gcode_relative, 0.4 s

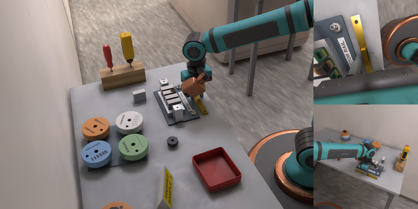R 371 -364 861, -1 0 -100, -94 33 1, 28. Camera 1033 424 1672, -40 -66 -63, -81 57 -9

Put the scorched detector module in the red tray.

G91 G1 X7.2 Y-4.1 Z61.4 A0.0 B0.0 C0.0 S66.2
